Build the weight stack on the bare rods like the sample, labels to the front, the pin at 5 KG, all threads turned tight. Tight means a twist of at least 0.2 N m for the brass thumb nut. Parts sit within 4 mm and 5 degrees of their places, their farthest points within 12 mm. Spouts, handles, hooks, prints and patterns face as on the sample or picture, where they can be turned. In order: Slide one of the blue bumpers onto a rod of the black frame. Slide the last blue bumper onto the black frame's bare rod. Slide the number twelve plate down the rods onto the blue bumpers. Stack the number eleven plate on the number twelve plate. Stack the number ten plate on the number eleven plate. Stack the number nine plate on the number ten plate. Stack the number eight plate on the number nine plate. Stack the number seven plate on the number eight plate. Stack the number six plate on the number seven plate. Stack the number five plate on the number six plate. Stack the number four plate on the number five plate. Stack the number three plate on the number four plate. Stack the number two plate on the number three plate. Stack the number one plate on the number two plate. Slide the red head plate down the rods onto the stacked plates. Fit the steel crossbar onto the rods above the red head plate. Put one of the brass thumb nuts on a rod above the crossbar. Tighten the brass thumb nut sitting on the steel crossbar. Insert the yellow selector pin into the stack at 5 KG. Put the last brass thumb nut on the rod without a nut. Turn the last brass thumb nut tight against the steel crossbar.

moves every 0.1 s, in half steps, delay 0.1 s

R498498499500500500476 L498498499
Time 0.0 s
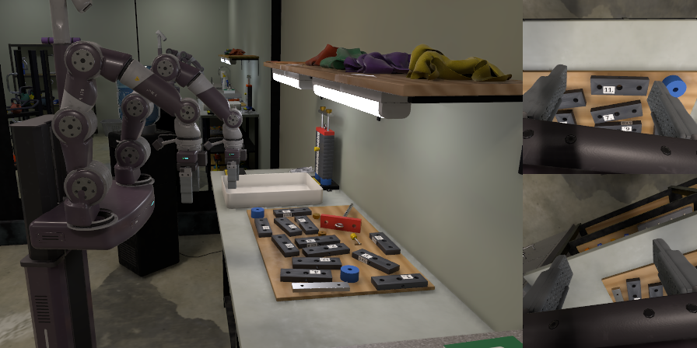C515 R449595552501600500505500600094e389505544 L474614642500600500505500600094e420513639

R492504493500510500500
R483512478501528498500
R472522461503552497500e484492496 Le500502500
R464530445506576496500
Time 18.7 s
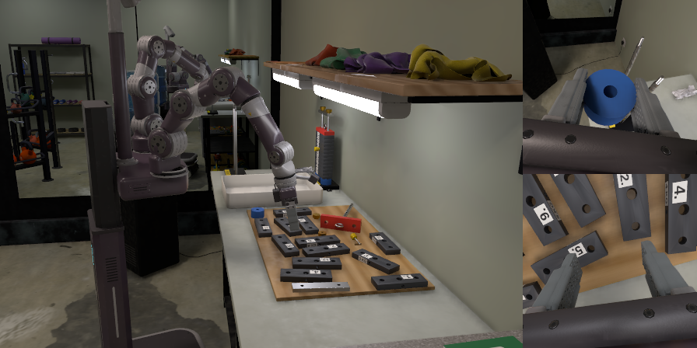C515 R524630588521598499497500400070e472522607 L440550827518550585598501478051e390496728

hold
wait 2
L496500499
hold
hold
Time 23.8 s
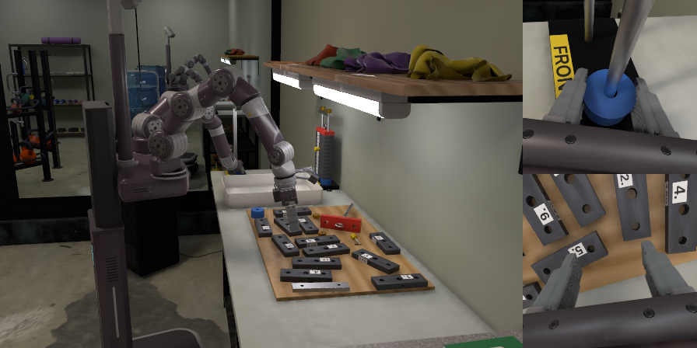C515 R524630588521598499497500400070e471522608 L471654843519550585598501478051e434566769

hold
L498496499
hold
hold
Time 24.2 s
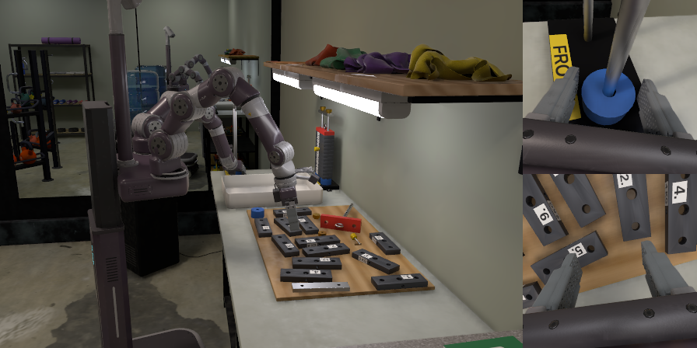C515 R524630588521598499497500400070e471522608 L471654843519550585597501478069e434566769

hold
L497496497
L494484483
L489470463
L486454437
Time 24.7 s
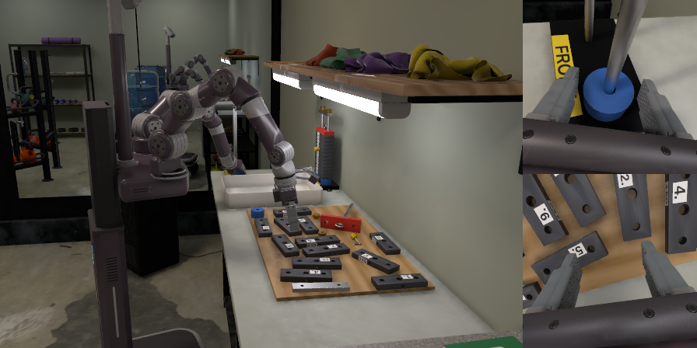C515 R525630588521598499497500400070e471522608 L470651839519550585597501478069e434562767

L487444413503500499505
L501444395506502496500
L515454386509504495500
L528462382510504496500
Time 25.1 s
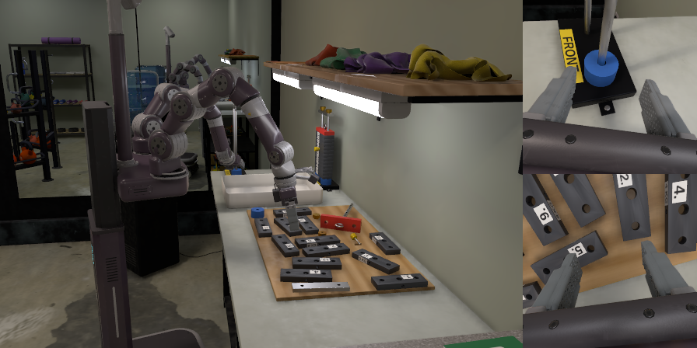C515 R524630587521598499497500400070e471522608 L471640818522546586597499476074e436550754

L532468377509504493500
L532472375509504493500
L530476376507504494500
L528478376504504495500
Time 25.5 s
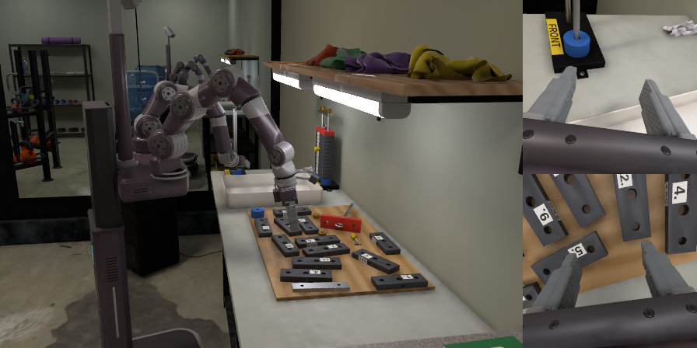C515 R525630587521598499497500400070e471522608 L478634792526540588596496473074e441546735

L529480374504504495500e519494404
L529486374e514498405
L527490373501502496500e506500408
L525492372499504497500e499500411
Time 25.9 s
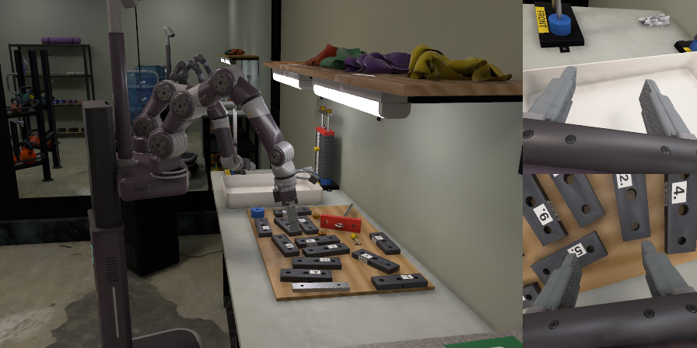C515 R525630587520598499497500400070e472522607 L485631765529537588595494471074e444545715

L523494371496504499500e495500414
L523498371496504500500e494504418
L521500371495504502500e493512420
L521502371494504504500e493512426
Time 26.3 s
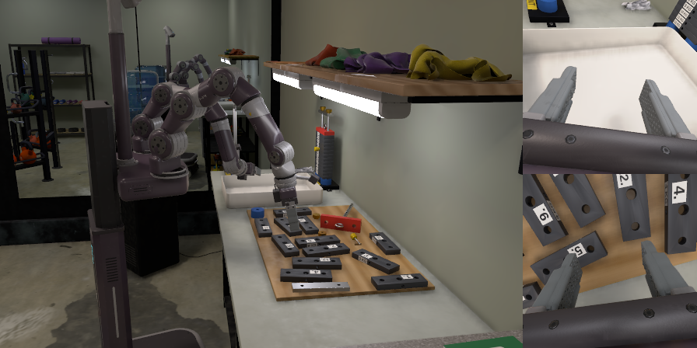C515 R524630587521598499497500400070e472522608 L490630737532539587595494468074e443546698

L521506371493506506500e492518428
L519508370493506506500
L518510369491506507500
L517514371490506509500
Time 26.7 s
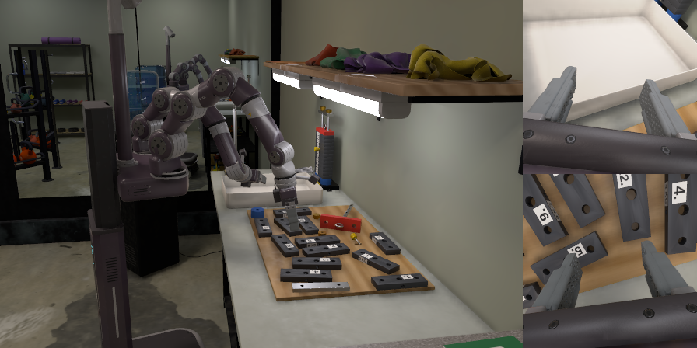C515 R525630587521598499497500400070e471522608 L495632710533544583594496465074e442551683

L515522381492506510500
L510542416494506509500
L504560452496504505500
L501560481
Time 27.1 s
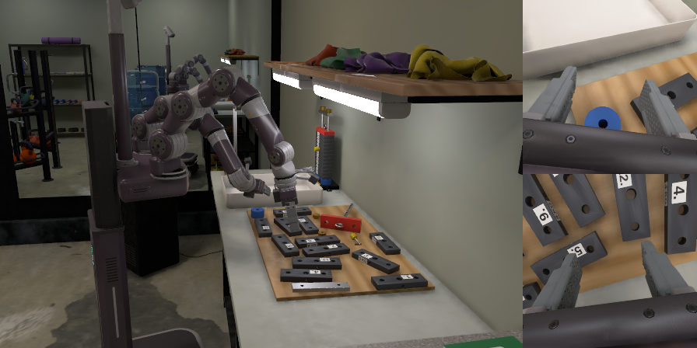C515 R525630587521598500497500400070e471522608 L498640691533549581593500462074e441562674

L498548495
L496528499
hold
hold
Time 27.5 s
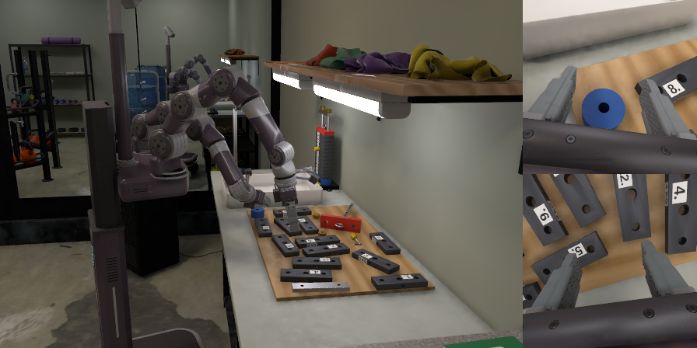C515 R525630587521598500497500400070e471522608 L498647690533550580592500462074e442568673

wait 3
L499498504
L499496504
hold
hold
